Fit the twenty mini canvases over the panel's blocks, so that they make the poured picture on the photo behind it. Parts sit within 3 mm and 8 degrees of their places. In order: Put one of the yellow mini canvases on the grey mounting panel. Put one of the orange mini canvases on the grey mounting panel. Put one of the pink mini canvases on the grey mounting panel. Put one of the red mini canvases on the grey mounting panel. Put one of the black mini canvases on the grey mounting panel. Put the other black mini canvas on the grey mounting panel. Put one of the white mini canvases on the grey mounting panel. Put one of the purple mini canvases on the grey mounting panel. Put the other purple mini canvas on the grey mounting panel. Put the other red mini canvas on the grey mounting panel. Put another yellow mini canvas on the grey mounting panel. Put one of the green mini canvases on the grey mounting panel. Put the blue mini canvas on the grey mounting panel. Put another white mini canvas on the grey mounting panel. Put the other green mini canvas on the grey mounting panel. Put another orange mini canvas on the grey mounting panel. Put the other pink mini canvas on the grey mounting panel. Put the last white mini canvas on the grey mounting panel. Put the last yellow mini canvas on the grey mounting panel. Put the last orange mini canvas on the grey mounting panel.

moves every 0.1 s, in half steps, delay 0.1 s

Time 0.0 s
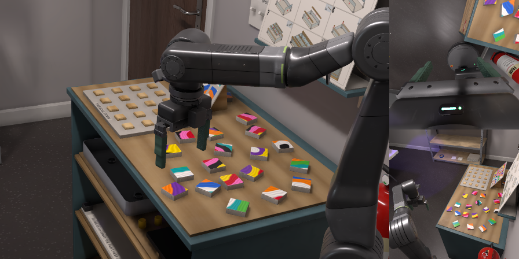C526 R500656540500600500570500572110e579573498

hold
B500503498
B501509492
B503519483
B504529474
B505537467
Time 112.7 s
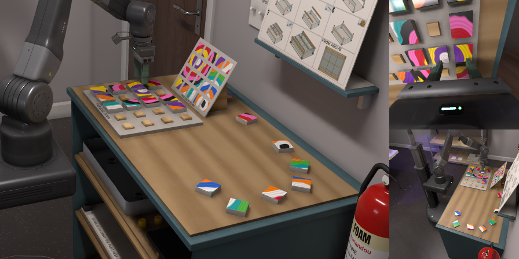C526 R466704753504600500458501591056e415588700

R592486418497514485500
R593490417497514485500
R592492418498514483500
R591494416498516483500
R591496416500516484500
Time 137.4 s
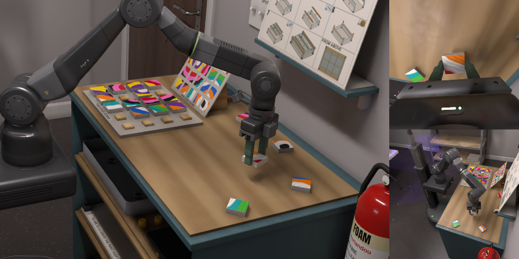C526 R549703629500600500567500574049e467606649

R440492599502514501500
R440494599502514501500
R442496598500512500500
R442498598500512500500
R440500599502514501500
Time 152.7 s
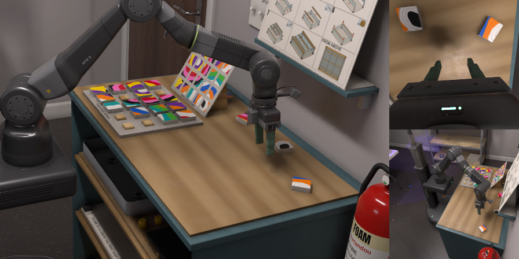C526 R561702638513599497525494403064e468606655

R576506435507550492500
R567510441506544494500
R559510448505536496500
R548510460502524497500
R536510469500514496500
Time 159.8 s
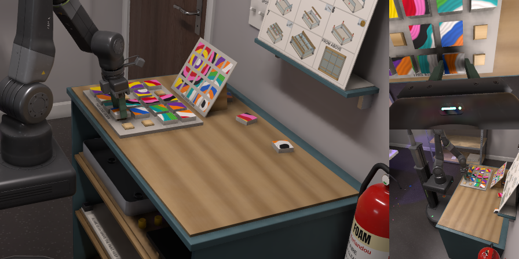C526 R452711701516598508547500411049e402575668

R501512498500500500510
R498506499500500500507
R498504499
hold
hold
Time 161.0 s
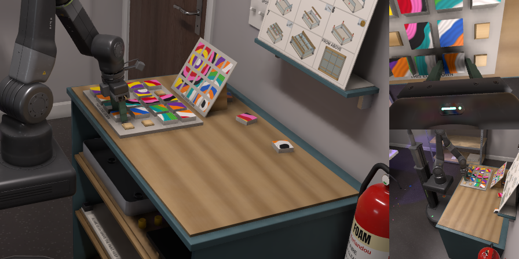C526 R452712701516598508546500411056e403575670

R545478505511536501508
R567490508515552502500
R580494508519564504500
R587496508521568503500
R589496509521568503500
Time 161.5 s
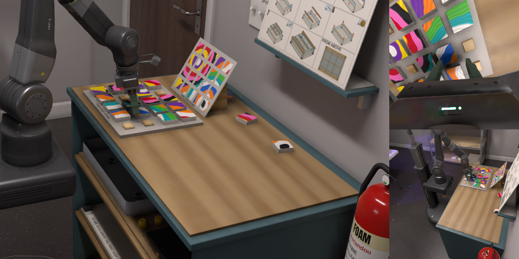C526 R466706702518598512509511401058e406575668

R589494509523566504500
R589494509525566505500
R589496509525564505500
R588496511527564506500
R588494511528564507500
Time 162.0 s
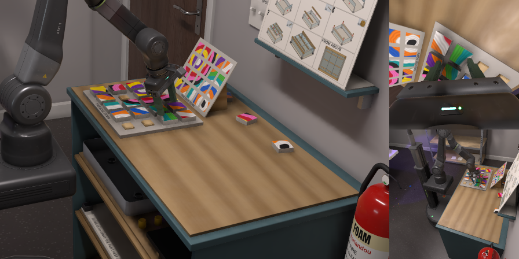C526 R494705705525594522443532424064e422580673

R589494509528562507500
R590496507527562508500
R591496510529562509500
R591498510532560509500
R588498511534560510500
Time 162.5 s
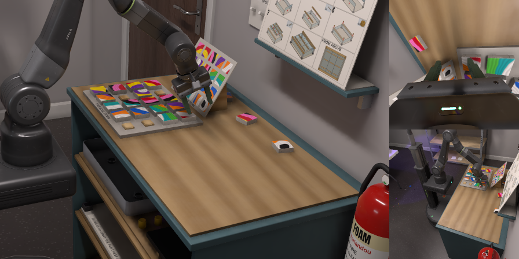C526 R517704707532590529412539475064e434585675

R587500512535560511500
R585500516537558512500
R578500521538556514500
R570500526537554516500
R559500526535550515500
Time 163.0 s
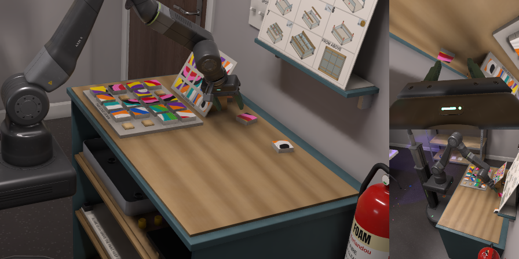C526 R541704711540583538411525538064e448593677

R548500525532544513500
R538500522525534509500
R527502517518526505500
R512500511510514503500
R503498504
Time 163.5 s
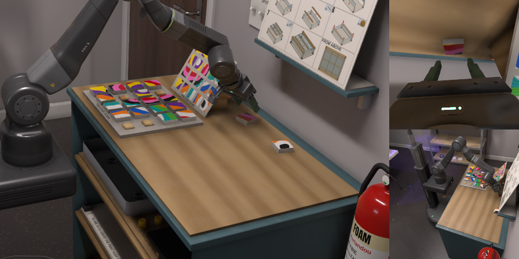C526 R555705718547577543432500574064e456600679

hold
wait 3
R496498500
hold
hold
R498498499
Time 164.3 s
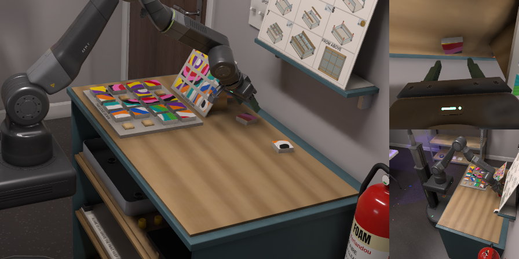C526 R555705718547577543432500574064e456600679

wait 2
R497522498501502498500
R497544498501504498500
R498548499
R497534501500500500476
R498518499
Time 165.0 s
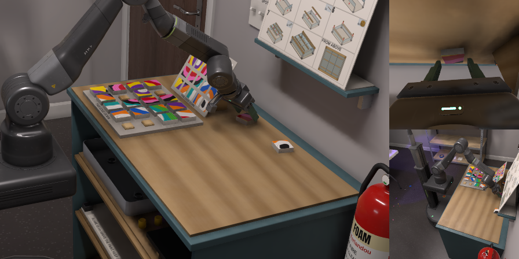C526 R554714718548576543434500575064e459603681

R498506499
hold
hold
hold
hold
R498476499
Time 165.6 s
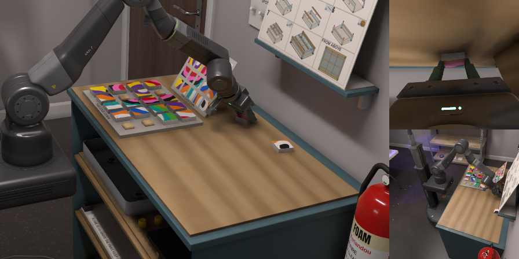C526 R554715718548576543434500575049e460604681

R495456497497498501500
R479456488490486501500
R460470477481470505500
R443480470469456506500
R430488470460448505500
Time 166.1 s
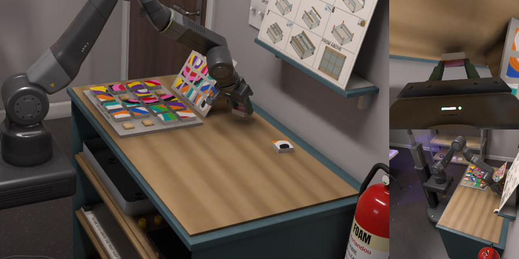C526 R548707714539582541423506563049e455599678

R422490475458444506500
R419490477457444508500
R415492484459442511500
R409490495463442516500
R405492506470440520500
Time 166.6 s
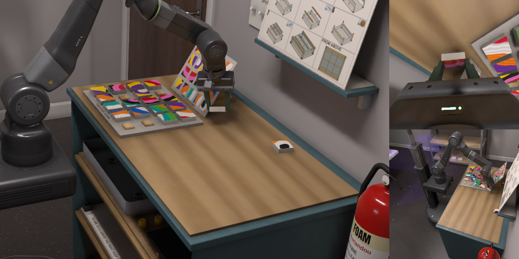C526 R527704709515597521401513510049e446593679

R405494518477438521500
R407496526485438523500
R410498530491438525500
R412498533495436525500
R414498534499436527500
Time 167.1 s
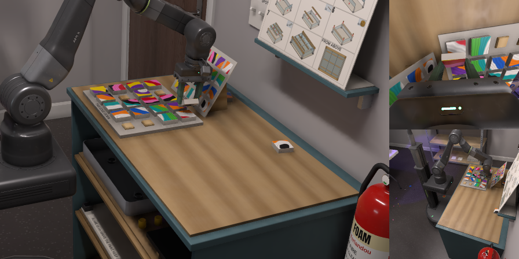C526 R499703716485599503416489447049e439590686

R414498534503436527500
R417500534505436528500
R420502533507438529500
R422502532508438527500
R423502530510438526500
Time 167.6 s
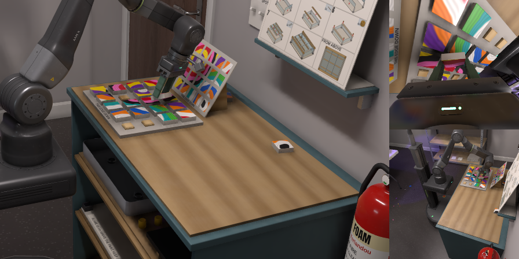C526 R479703724463593492461477411049e437592692

R423502530513440530500
R426502530513440530500
R429502529516442529500
R435502526515448527500
R443504523514456524500
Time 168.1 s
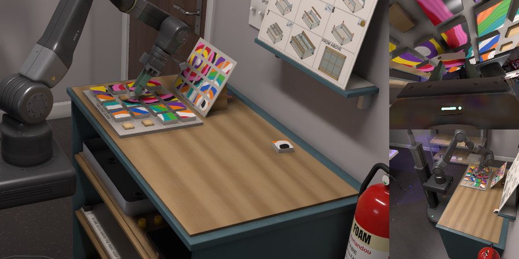C526 R459704733448582477521487403049e433595702

R455502518512466520500
R466500511509474517500
R481500505507486508500
hold
hold
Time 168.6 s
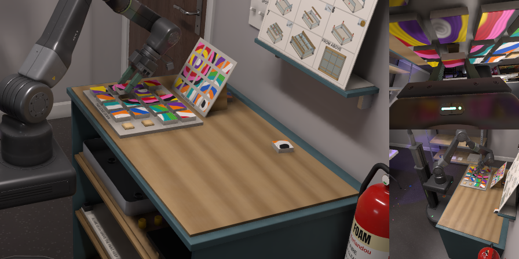C526 R450705737443577470546500411049e431598708

hold
R499498497500500500500
hold
R500498496
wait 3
R499512497
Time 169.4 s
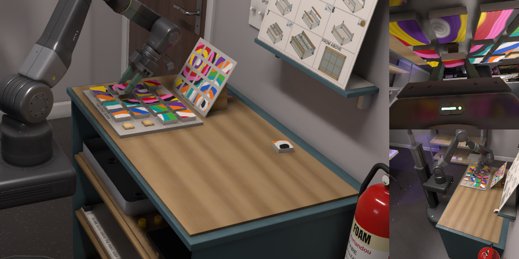C526 R450705737443577471546500411049e431598708

R499526497
R498528499
R498522499
R499516497
R499512497500500500510
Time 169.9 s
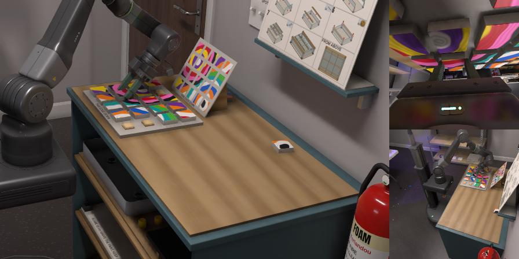C526 R450711737443577470546500411049e433601711

R499506497500502500507
R499502497
hold
hold
hold
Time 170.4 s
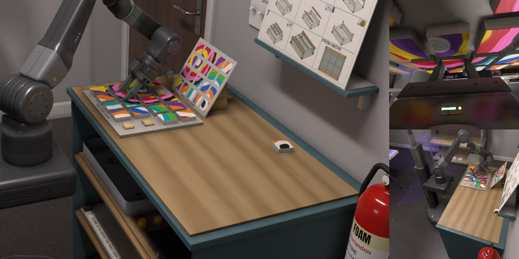C526 R450712737442576471545500411049e433601711

hold
hold
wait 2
R498474499
R504452497499500497500
R524450486495510488500
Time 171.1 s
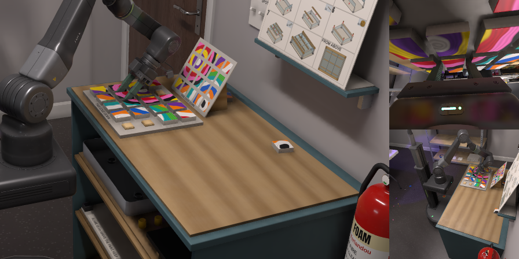C526 R450711737443576471545500411056e433600710

R544460474488524480508
R565474466484538471500
R577486461482548462500
R579492457481552460500
R578492459483554461500
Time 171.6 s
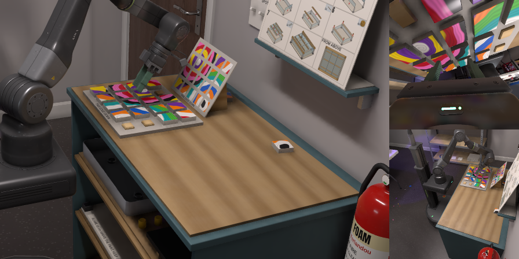C526 R464701730454585475517482403064e432594701

R580496460487556463500
R580496460489558462500
R580498460493558464500
R577498461495558465500
R580498460497560464500
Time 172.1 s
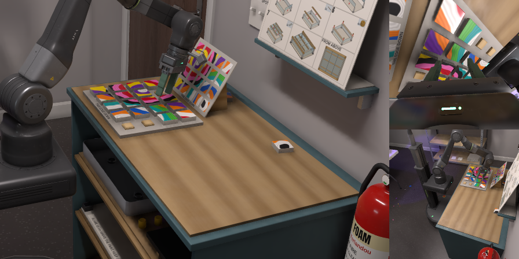C526 R486700719475595484457474414064e435591692

R580498460501562466500
R579500462504562468500
R579500462506562469500
R579500462510562469500
R580500460514562471500
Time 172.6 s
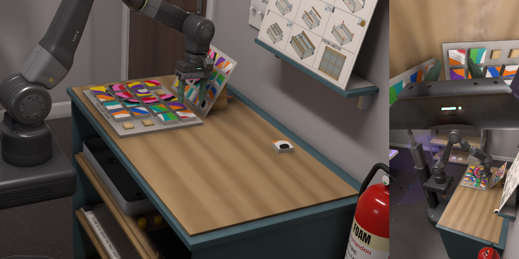C526 R509701708498600493411495455064e438590684

R580500460517562473500
R580500460519562474500
R579500462521562475500
R582500461524560477500
R582500461528560479500
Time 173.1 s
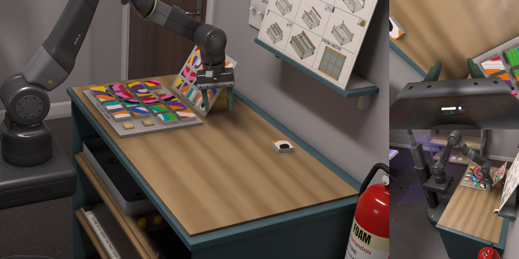C526 R531701697522597503403522515064e444591678

R581502458530560480500
R583502459532558479500
R583502459536556481500
R585502458538554482500
R584504457539552483500
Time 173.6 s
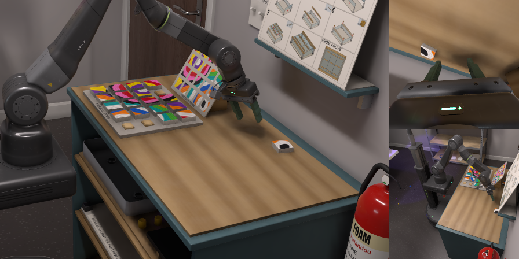C526 R555702685544589512433524570064e453596672

R577506461537544487500
R571506464532536488500
R558508471523526492500
R543510476515516494500
R523504488508508498500
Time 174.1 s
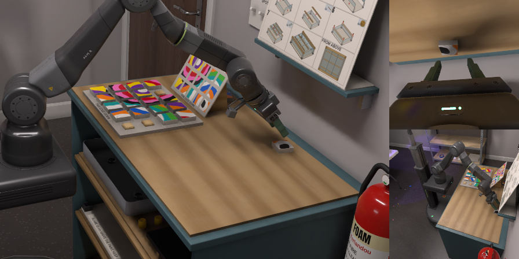C526 R576704675560578518467503594064e465604666

R506500497503502499500
hold
hold
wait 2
R496498503
R495498504
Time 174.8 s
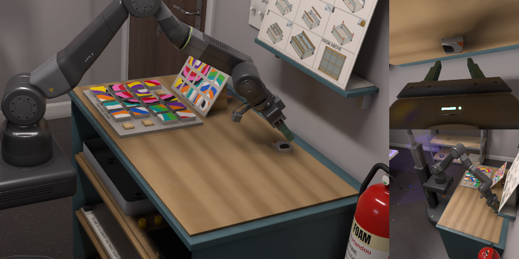C526 R579705673561577519471500596064e467606665

hold
hold
hold
R498522499500498500500
R498544499500496500500
R500546500
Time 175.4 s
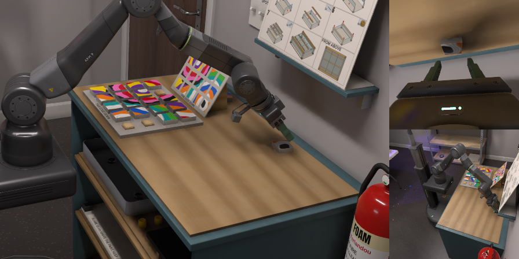C526 R579707674561577519470500595064e467607666

R497532501501500498476
R496520500
R497508501
hold
hold
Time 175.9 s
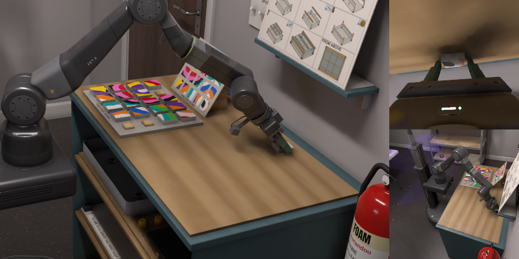C526 R579716673561576520469500595054e471611666

hold
hold
hold
R498474499
R496452500497498501500
R476448502487488502500
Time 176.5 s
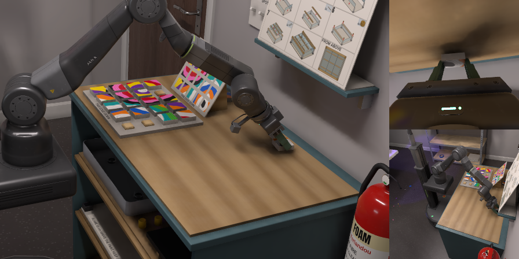C526 R579712673561576520469500595049e470610666

R453458506478476506500
R436470508467464509500
R425482506459452511500
R422490509457446515500
R421492506461446517500
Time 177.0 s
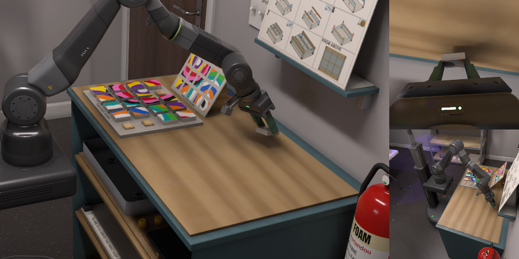C526 R564704675549586515440521577049e460600667

R423494507462444518500
R423494507464442519500
R423496507468440521500
R423498507472440521500
R423496507476440523500
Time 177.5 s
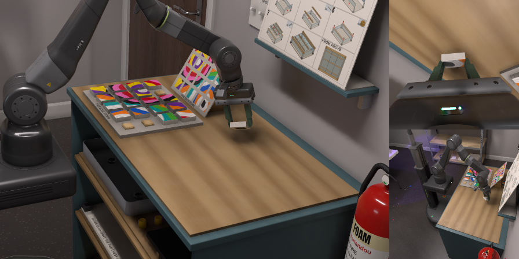C526 R543702677527596505406525524049e451594669

R423496507477440524500
R424498505481438526500
R423500507483438527500
R423498507487438527500
R423496507491438529500
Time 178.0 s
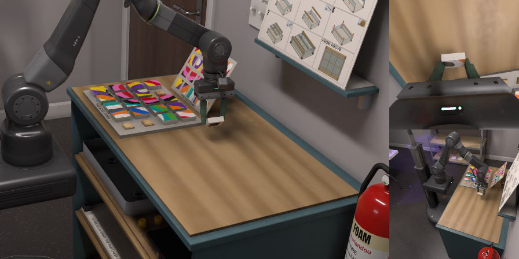C526 R522702679503600495407501463049e445590672

R423498507492438530500
R423500507495438529500
R421500506498440531500
R422498504501440535500
R423500507504442537500
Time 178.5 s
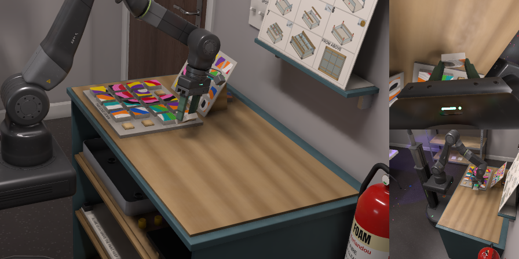C526 R500702681480597486447477418049e441588675

R423500507507442536500
R421500506510442535500
R418500507512444536500
R418502507515448538500
R421504506517450539500
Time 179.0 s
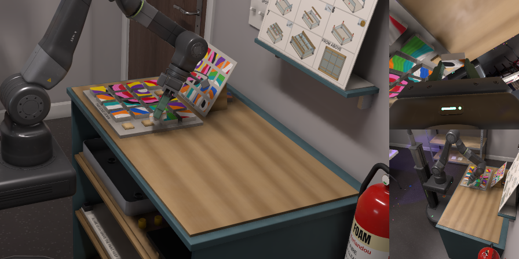C526 R479702683458588476507477403049e438588679

R425506506517456535500
R432506507516464529500
R440508505512474523500
R452510503507482516500
R472506500505492507500
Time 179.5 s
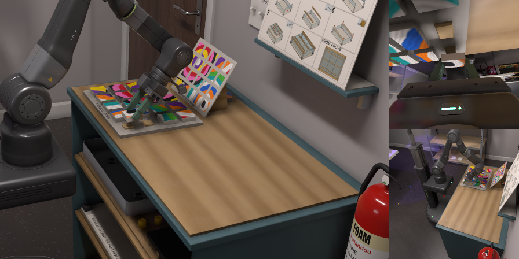C526 R460705685444578471544498410049e436588683

hold
R498498499500500500500
hold
R500502500
R501514498
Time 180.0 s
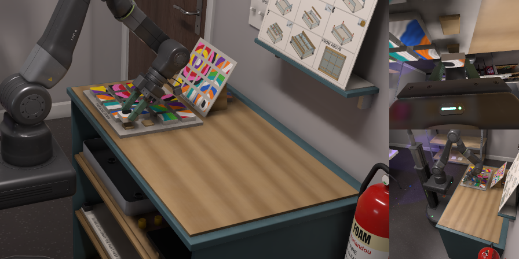C526 R458705685443577470546500411049e436588684

R500526496
R499528497
R500524500
R498516499
R498510499501500498510
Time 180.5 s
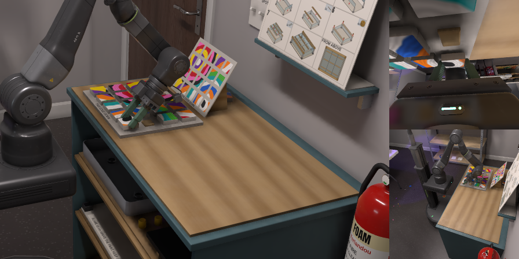C526 R458711685443577470546500411049e439591686

R498506499501500498507
hold
R498502499
hold
hold
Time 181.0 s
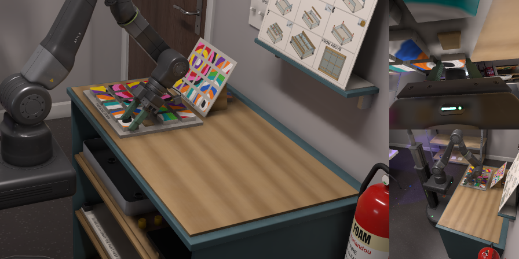C526 R458713685443577471546500411056e440592687

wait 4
R499500497
hold
R499500497
hold
hold
R498476499
R500454504
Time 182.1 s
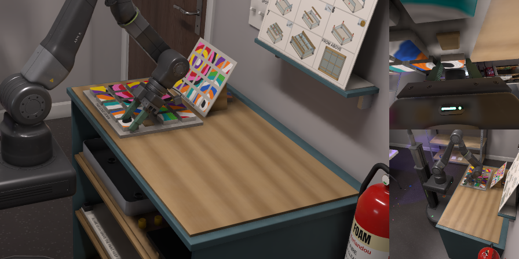C526 R458713685443577471546500411056e440592687

R503460531503494499500
R507480566505488496510
R513492595507482495500
R515496612510480494500
R516500619508478493500
